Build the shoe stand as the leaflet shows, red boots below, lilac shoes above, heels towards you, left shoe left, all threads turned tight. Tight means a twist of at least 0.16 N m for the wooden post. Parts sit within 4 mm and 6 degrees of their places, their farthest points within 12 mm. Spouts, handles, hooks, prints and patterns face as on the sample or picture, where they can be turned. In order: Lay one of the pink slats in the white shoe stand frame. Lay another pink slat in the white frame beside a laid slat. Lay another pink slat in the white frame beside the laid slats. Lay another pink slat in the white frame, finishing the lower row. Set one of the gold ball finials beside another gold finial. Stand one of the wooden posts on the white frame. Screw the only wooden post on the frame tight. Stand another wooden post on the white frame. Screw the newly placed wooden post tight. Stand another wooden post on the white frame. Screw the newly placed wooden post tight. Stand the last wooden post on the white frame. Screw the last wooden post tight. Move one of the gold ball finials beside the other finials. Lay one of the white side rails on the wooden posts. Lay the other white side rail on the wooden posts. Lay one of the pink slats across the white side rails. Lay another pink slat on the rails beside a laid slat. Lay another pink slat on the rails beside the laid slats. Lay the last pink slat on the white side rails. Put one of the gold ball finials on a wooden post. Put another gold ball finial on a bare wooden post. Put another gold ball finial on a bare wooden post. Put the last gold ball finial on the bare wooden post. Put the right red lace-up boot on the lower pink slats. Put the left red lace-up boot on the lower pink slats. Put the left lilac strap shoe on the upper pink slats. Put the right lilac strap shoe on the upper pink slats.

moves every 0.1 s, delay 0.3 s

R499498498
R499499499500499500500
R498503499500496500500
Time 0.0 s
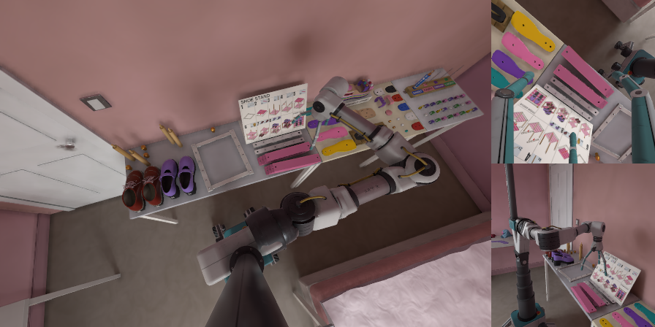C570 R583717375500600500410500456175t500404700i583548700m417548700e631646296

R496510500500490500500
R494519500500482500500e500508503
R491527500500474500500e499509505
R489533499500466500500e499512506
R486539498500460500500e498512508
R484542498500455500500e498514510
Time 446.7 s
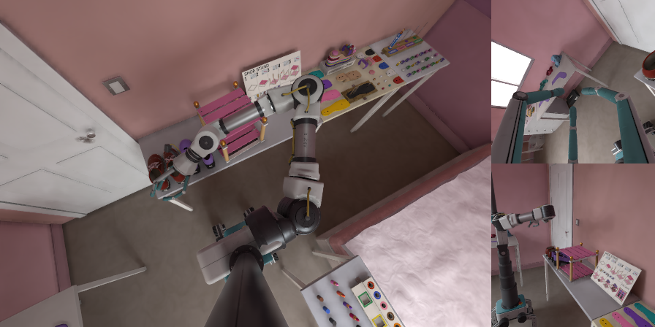C570 R422685284436555447539583540041t500473699i524513700m477513699e549630357

R500547529549467492500e438484482
R492536537547471493500e442485479
R485525541544475494500e446488478
R480514541542479496500e451489477
R476504539539482497500e455490476
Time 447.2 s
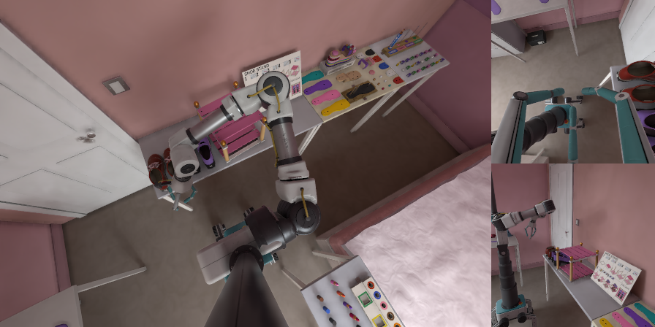C570 R430715285471592473503529596041t500473699i524513700m477513699e521623353

R474497535536485499500e460491476
R473492530532488500500e465493478
R473489525529490501500e469495480
R475486520525492501500e473497482
R478486515521493501500e478497484
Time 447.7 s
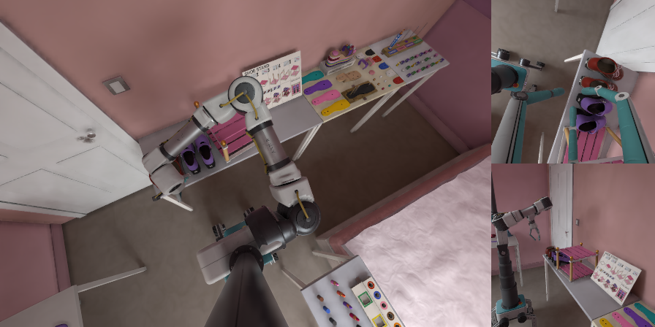C569 R422721307477594525471469591041t500473699i524513700m477513699e498618342

R482487511517495501500e483498487
R486490507513496501500e487499490
R490493504508498501500
R494495501505499501500
hold
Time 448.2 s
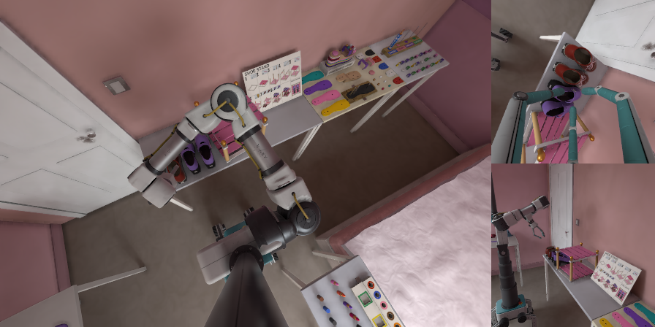C569 R413716317472582550463443573041t500473699i524513700m477513699e490617336

hold
hold
hold
R500500499
hold
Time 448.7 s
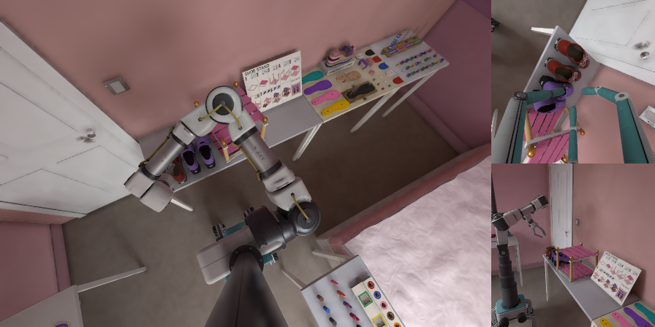C569 R411714318471579554463438569041t500473699i524513700m477513699e488617335

R501501499
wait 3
R500508499
R499519499
R499535499
R499547500
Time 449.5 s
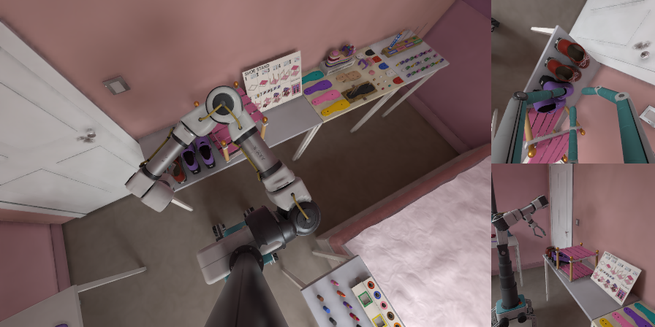C569 R411714318471579554463438569041t500473699i524513700m477513699e488617335

R499556500
R499560500
R499561500
R498560500
R497552503
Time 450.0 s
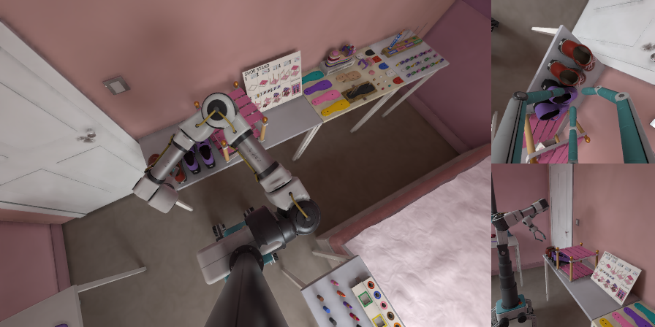C569 R411731319471579554463438569041t500473699i524513700m477513699e482628335

R496542506e496538505
R495529507e502534508
R496519507e505528509
hold
hold
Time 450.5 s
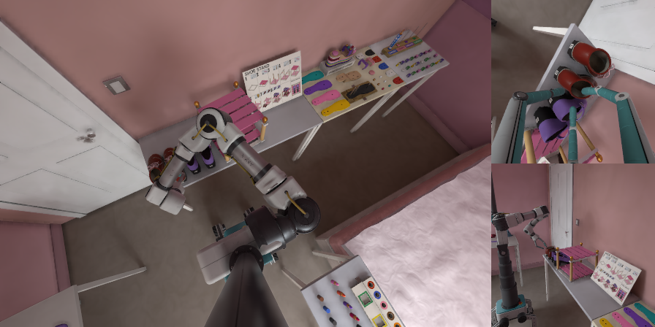C569 R410752320471579554463438569041t500473699i524513700m477513699e478641334

hold
R500500499500500499500
hold
hold
hold
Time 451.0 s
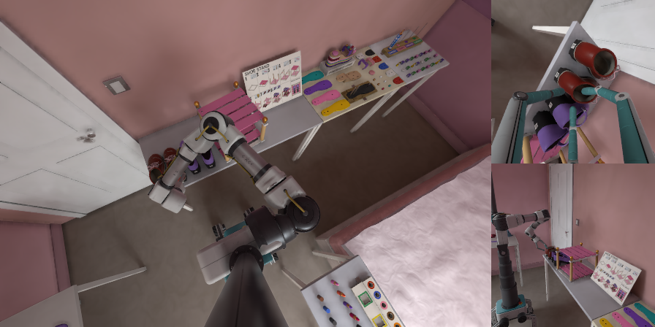C569 R409757322471579554463438569041t500473699i524513700m477513699e479647336

Rt500496501i503502501m496502501
Rt500480504i517510504m482511504
Rt500461504i538522504m461523504
Rt500445500i548528500m450529500
Rt500458497i541524496m460523496
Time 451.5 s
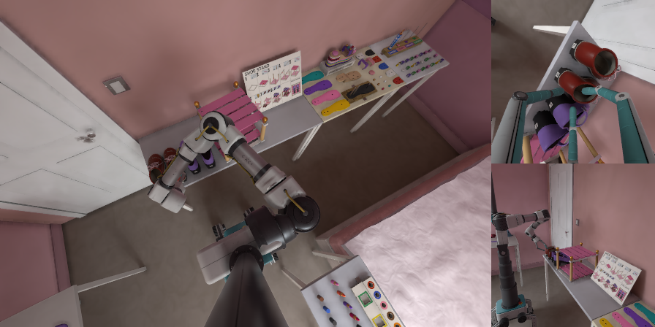C569 R409757322471579554462439569055t500465701i529517701m471517701e479647336

Rt500473495i523513495
hold
Rt500495499m498501499
hold
Rt500501500i499500500m499500499
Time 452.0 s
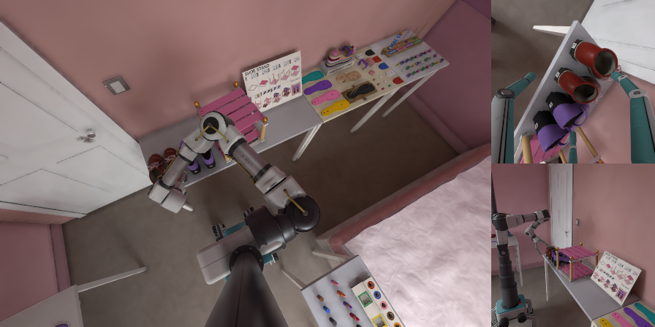C569 R409757322471579554462439569175t500405699i583548700m418548700e479647336

Rt500500499i491495503m509495503
Rt500500499i491495503
Rt500502500i491495503m509495503
Rt500504501i492496502m507496502
Ri494496501m506497501
Rt500504501i495497501m505497501
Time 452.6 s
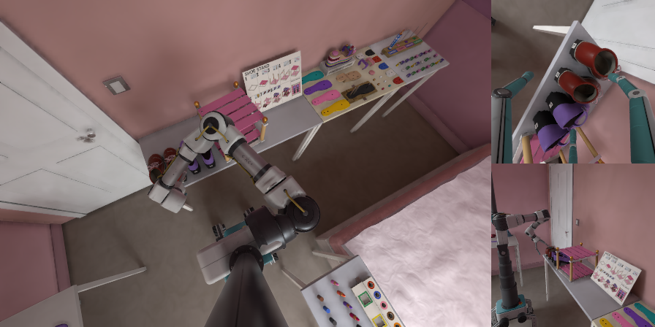C569 R409757322471579554462439569165t500404699i574543702m426543703e479647336

Rt500503500i496497500m504498500
Ri496498500m503498500
Rt500503500i496498500m503498500
Rt500504500i496498500m504498500
Rt500504500i496498500
Rt500504500i496498500m504498500
Rt500505501i496498500m503498500
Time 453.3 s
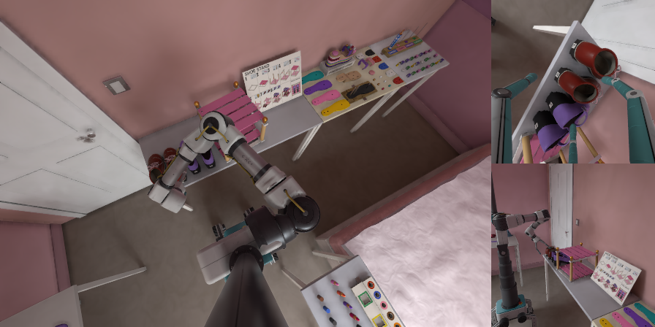C569 R409757322471579554462439569141t500414700i562536704m437537704e479647336

Rt500505501i496498500m503498500
Rt500505501i497498500m503498500
Rt500503500i497498500m503498500
R499498499t500502500m503498500
Rt500502499i498498499m503498499
Rt500503499i498499499
R500499498t500503499i498499499m503499499
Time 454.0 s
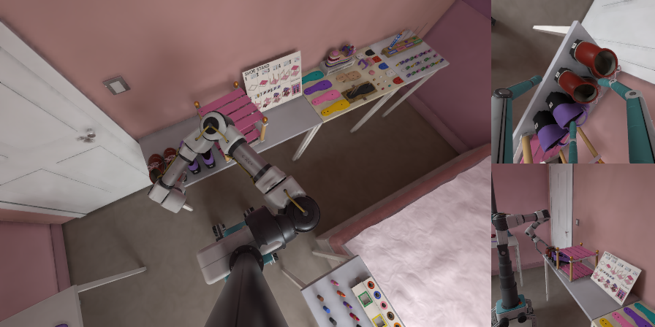C569 R409757322471579554462439569127t500422701i556533704m442534704e479647336

Rt500505500i497498499m503498499
Rt500505500i496498499m504498499
R499501500t500505500i496498499m504498499
R497507504t500504499i496498499m504498499
R494514509500501501500t500503500i496498499m504498499
R492522513i496498499m504498499
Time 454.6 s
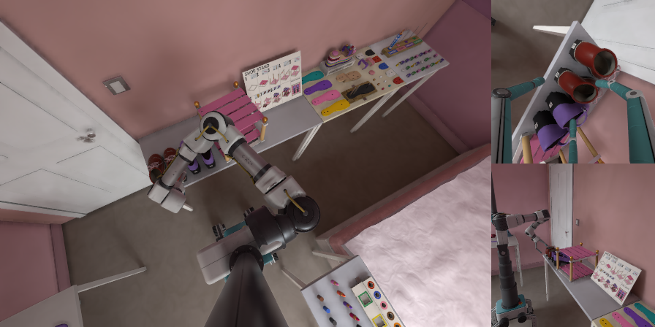C569 R409757322471579554462439569113t500429700i550529702m449530702e479647336

R490526516500502501500i496498499m504498499
R490527517i497498499m504498499
R489527517i498498499m503498499e505529504
R490526517e508533506
R490526517e508531505
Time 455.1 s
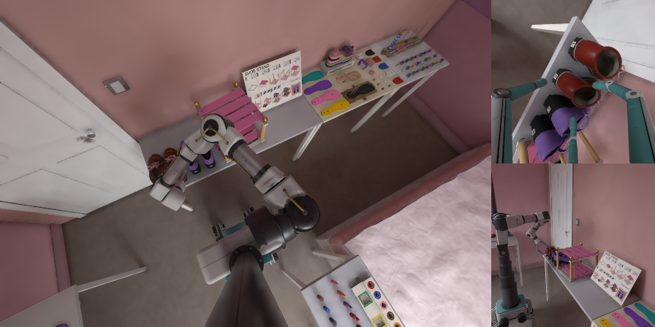C569 R407763326471579555464438570102t500433700i545526700m454527700e478652336

R492523515e505525502
R492518512
R495514509
R495510507
R497507504
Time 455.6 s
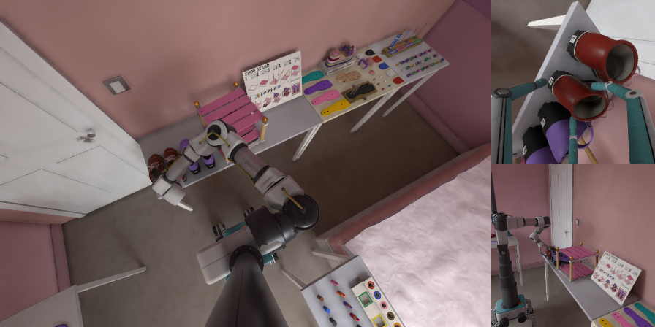C569 R403775334472579555464439570098t500433700i543524699m457525699e480664337

hold
hold
hold
R500499499t500502500i497499500m502498500
Rt500508500i492496500m507496500
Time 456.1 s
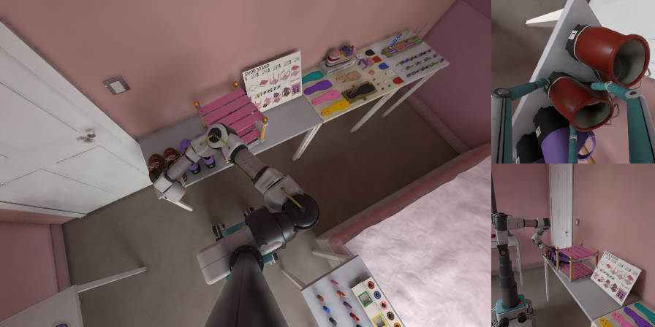C569 R401778336472579555464438570098t500433700i543524699m457525699e480667337

Rt500511500i489494500m510494500
Rt500499500i490494500m510494500
Rt500501500i499499500m502499500
Rt500515500i484491497m517491497
Rt500531498i469483491m532482491
Rt500539495i457477485m543475485
Rt500535496m543475485
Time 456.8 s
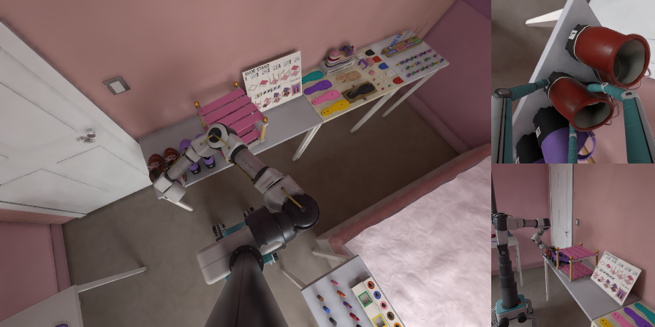C569 R401779336472579555464439570082t500440699i535519699m463521700e480667337

Rm543475485
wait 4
R500497499
hold
hold
R500490499
R500483498
R500474498
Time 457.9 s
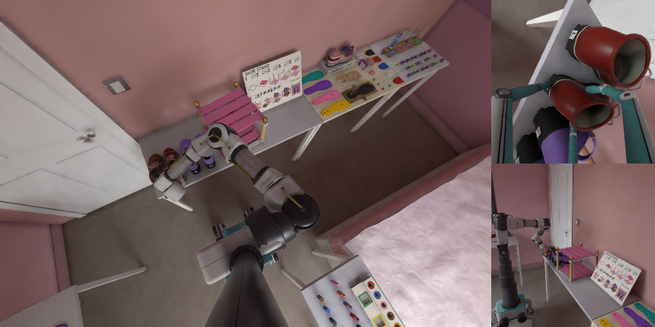C569 R401779336472579554464439571077t500442699i531519699m465520699e481667337

R500468498
R500455499
R500443499i463479486m540475486
R503434497
R508431495
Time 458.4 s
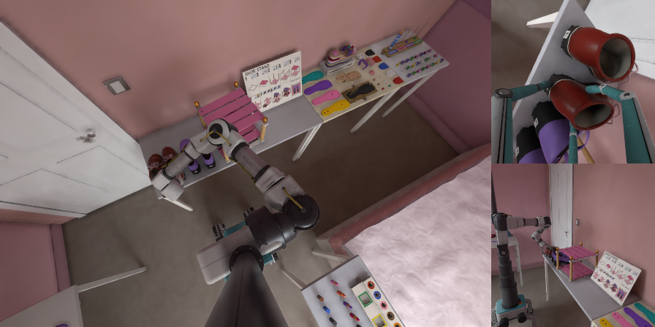C569 R401769336472580554464439571076t500442699i531518699m465520699e482660339

R519433491501504500500
R530438487500509500500
R541447482500514499500
R549454479500516499500
R554459477500517499500
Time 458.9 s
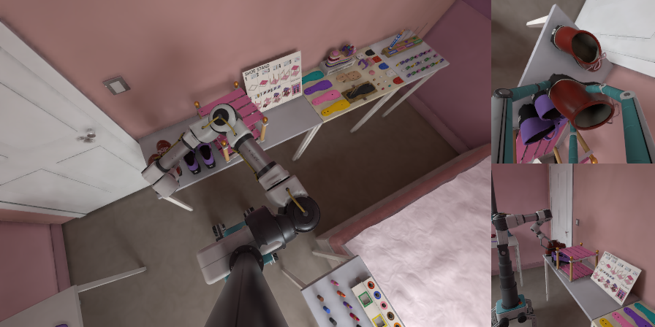C569 R405745335473580554465440572076t500442699i532518699m466520699e486645342

R555461476500516499500
R556462476501517499500i462480486m538474486
R556462476501517499500
R556462476502517499500
R556462476502517499500e509465492
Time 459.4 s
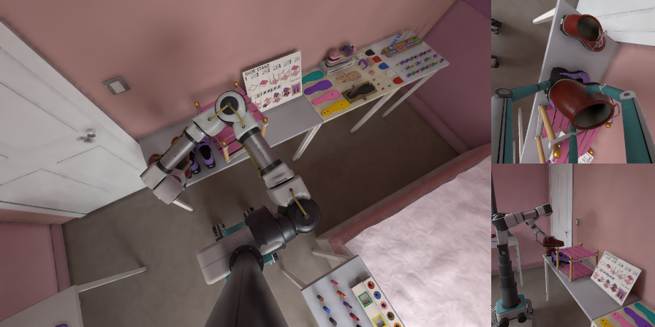C569 R428726326487582556483442580076t500442699i531518699m466520699e493631344

R556462477503517499500e507453484
R556462476504517499500e508446480
R555463476504517498500e508445475
R554466476504517498500m541478486e509449474
R549477479504516498500t500526497i463484486m543482485e505463478
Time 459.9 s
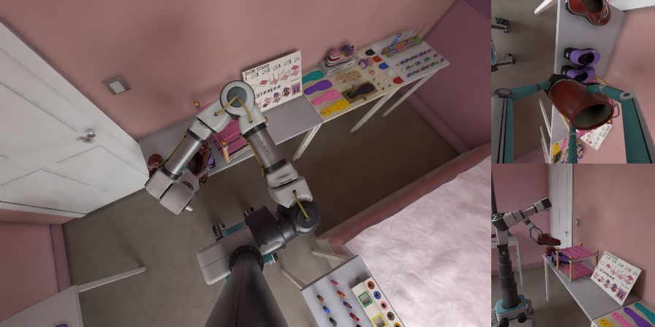C569 R452711317501581559501441581074t500444699i531517699m465518699e498616341

R542490481504514499500e498480485
R530507486503510499500e490497491
R518520491i462485486m544482485e483508495
R509529495e480515497
R504532497502501499500
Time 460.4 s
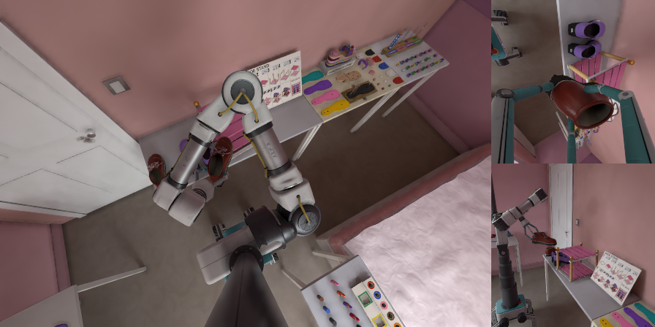C569 R472704310514579560516438577069t500448698i530515699m465516699e499603334

R501533497i461486486m544483485
R500533497
R499533498t499524498i460486486m545483484
R499533498
R500533498e482531503
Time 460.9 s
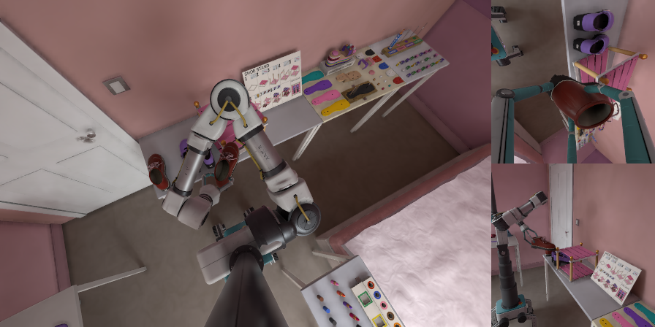C569 R475717309516578560518438576069t500449698i530515699m465517699e491610333

R500533498
R500533498t499523498i459486485m546482483
R499533498
R499533498
R500533498t499522498i458487485m547482483
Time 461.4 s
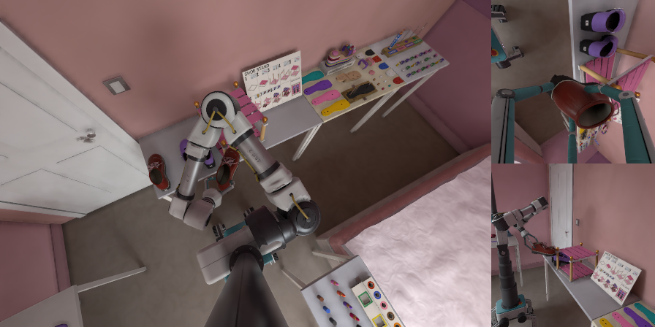C569 R475730309516578560518438576069t500449698i530516699m466518699e485620334

R500533498
R500533498e489535501
R500533498t499521498m547483483e494542506
R500533498e496544506
R500533499m547484483e499543507
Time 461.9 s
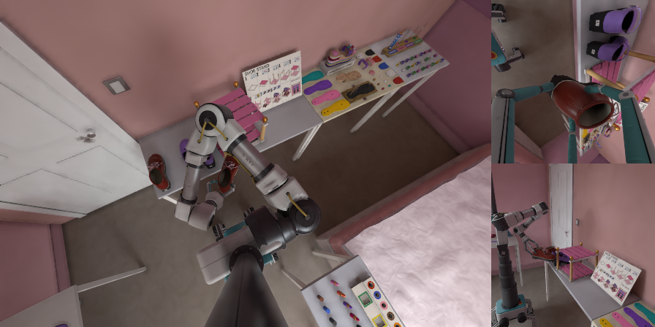C569 R475746309516578560518438576069t500449698i530516699m466518699e478634333

R500532498t499520499i457487484e500543505
R499530498e500537504
R500526498
R499517498
Rt499519499i456488484m547484483
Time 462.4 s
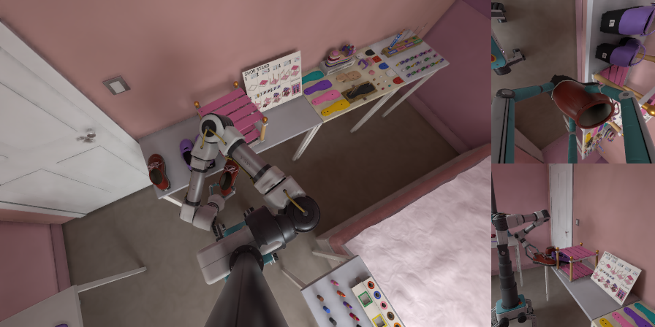C569 R475760309516578560518438576069t500449699i530516699m466518699e478652336

hold
R500499498
Rt499518499i456489484m547485484
hold
hold
R506500507505500499500
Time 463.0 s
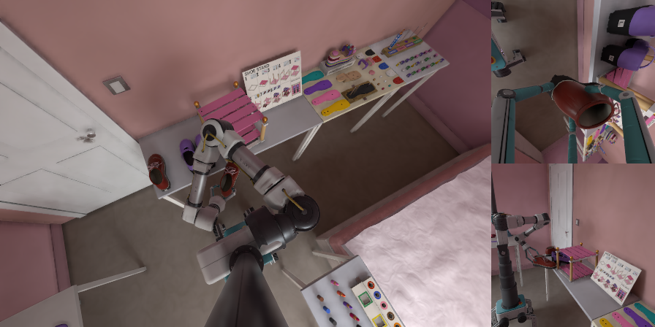C569 R475765309516578560518438576070t500449699i530516699m466518699e477656336

R512503518506501499500t499517499i455489484m547486484
R520504530506500498500
R524504538504499497500
R526503543503497497500t499516499m547487484
R526502544502496497500
R525501544502495497500t499516499i456490484
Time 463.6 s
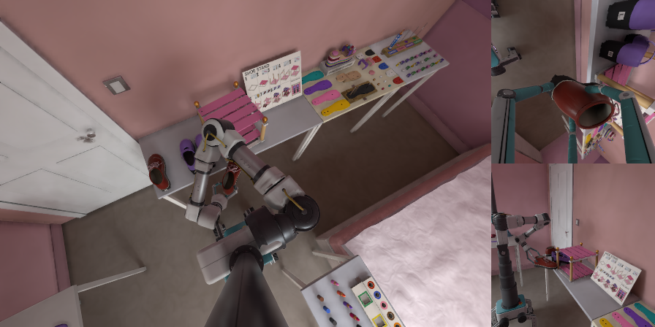C569 R478766314517576563518435574070t500449699i530517699m466519699e479656337

R524500544502494497500
R523500543502493498500t499515499i455490484m547488484
R521499542501492498500
R519499541501492499500
R517498540501491500500t499514499i455491484e597517541
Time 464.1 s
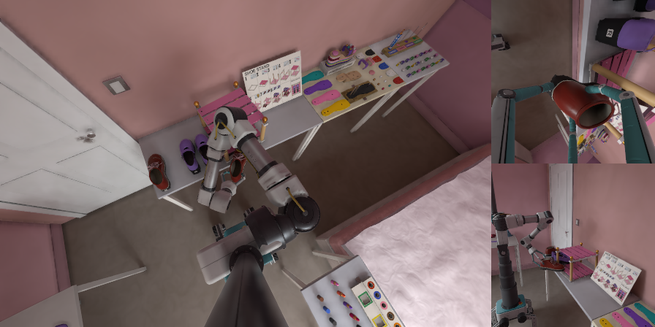C569 R489768334515575565510434574070t500449699i530517699m466519699e493648347

R515497539501490501500t499514499
R516497540501490501500t499514499m547488484
R516496542501488502500t499514499m548487483
R511496537501488502500t499513499m547488484
R508496535501488502500t499513499m547489484
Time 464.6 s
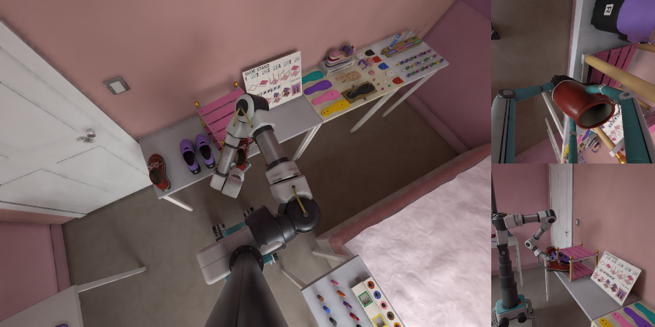C569 R496769351507576565501435576070t500449699i530517699m466519699e521647358

R508496534501488502500t499513499
R508496533500488502500t499513500
R509497532500489502500t499513500i456491485m547488484
R509498531501489502500t499513500
R509498531502490502500t499513499i455490484m548488483
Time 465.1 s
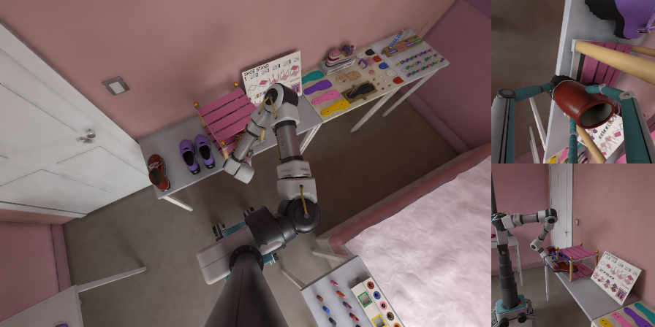C570 R499769365495577564491436576070t500450699i531517699m466520699e534640359

R508498529502490502500t499513499e612541480
R507498527501490502500t499513499m547489484
R509497528502491502500t499512499e603550469
R509495530503491502500t499512500i455491485m548487483e574533472
R505497526502491501500t499512499i454490484m547489484e552524477
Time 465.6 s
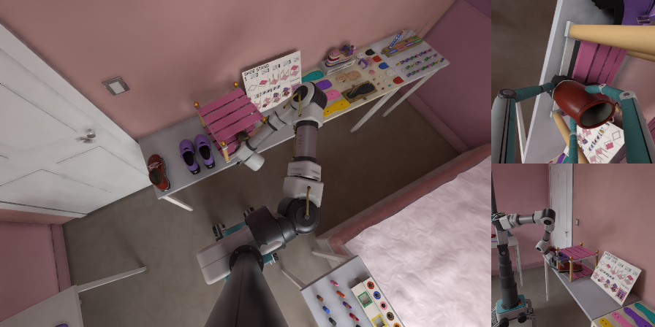C570 R501769379483578561480437575070t500450699i531517699m467520699e570645356

R503497524502491501500t499512500i455491485m547488484e534514482
R501498522502492501500t499512500i455490485e525511486
R501498521502492501500t499512500e522508488
R501498520502493501500t499512499i454490484e517507490
R501498519502493501500t499512499e513505492
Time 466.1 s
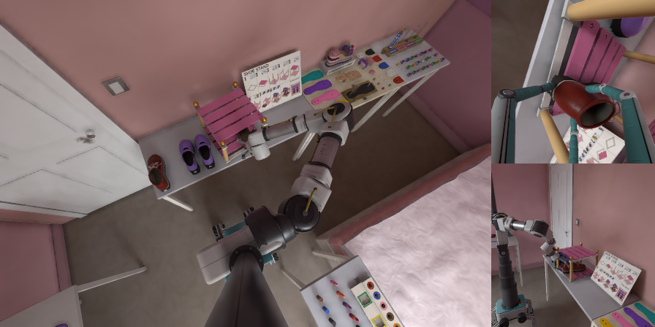C570 R502769390474577558471437572070t500450699i531517699m467521699e589655347

R500498518502494501500t499512499e510504494
R500498517502494501500t499512499m548488483e508503495
R500497517502494501500t499512499e506502496
R500497516502494501500t499512499m547489484e504502497
R500497511t499512500i455490485e505502497
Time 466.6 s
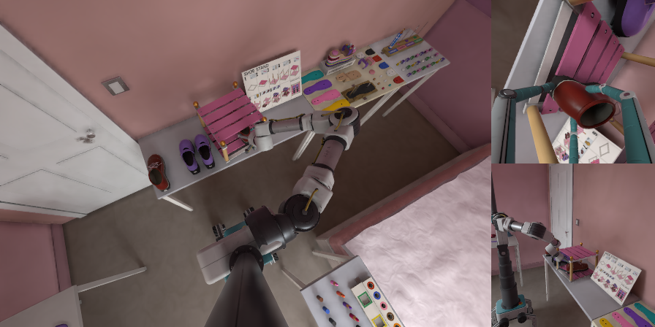C570 R502770398469577555465436569070t500450699i531517699m467521699e593656345

Rt499512500m547488484
Rt499512500
Rt499512499i454490484
R499497498501500501500t499512499
Rt499512499
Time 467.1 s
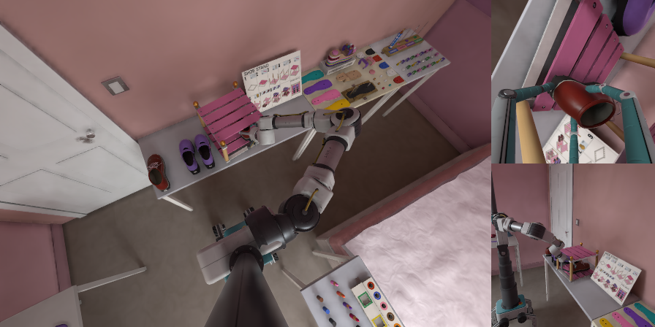C570 R502769403465577554461436566070t500450699i531517699m467521699e594656345

Rt499512499
Rt499512499
R500499498501501501500t499512499e503504498
R501502496500501502500t499512499e505508496
R502505496500502503500t499511499e506512495
R502506496t499511499e506512495
Rt499512500e506511495
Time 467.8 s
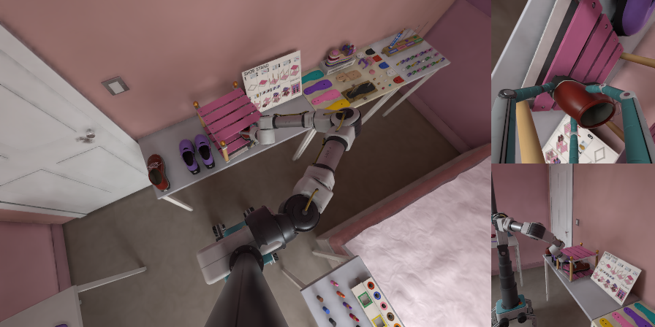C570 R502770403465577553461436566070t500450699i531518699m467521699e594656345

R500501498501500501500t499512499
Rt499511499
Rt499511499i455491485m546488484
Rt499511500
Rt499511500
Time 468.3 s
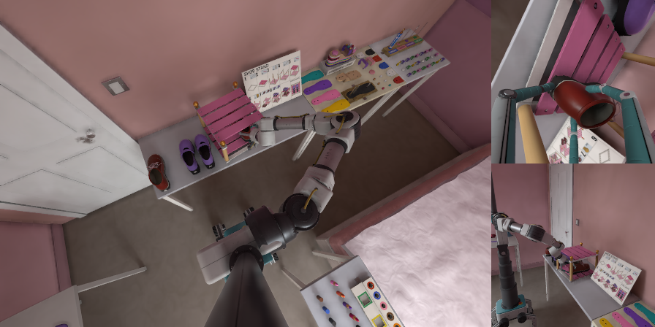C570 R503773403464577553463436568070t500451699i531518699m467521699e595660344

Rt500484500i495501499m505501499
Rt500478499i518510501m481511501
Rt500478499i519511501
Rt500484499i519511501m481511500
R500500499499500499500t500492500i509505499m480510498
Rt500498501i500500499m485506499
Ri496498499
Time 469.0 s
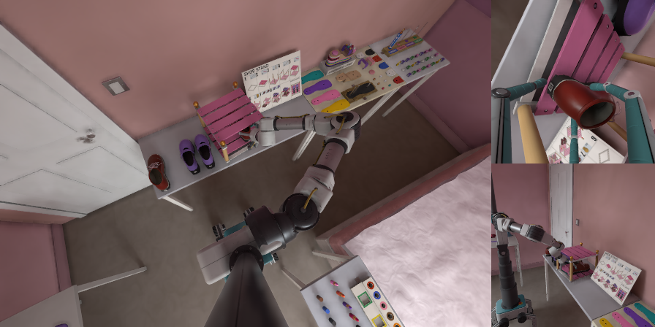C570 R503772403464577553463436567111t500428699i548527700m451531700e595660344

Ri496498500
hold
hold
R502500491503499496500
R504501484506498491500
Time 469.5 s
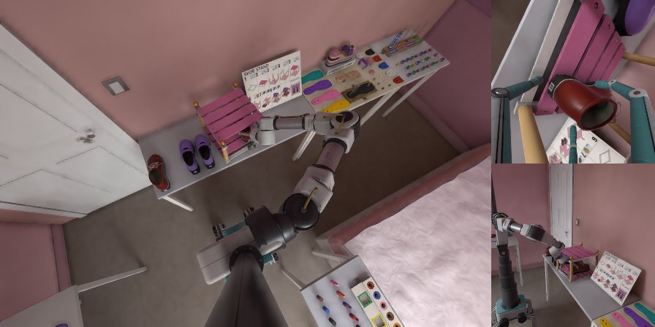C570 R503773403465577553463437568126t500424699i549528699m434538699e595660344

R506500478508498488500
R506496477509498487500
R505490477508499490500
R503483477506500493500
R502479476504502496500
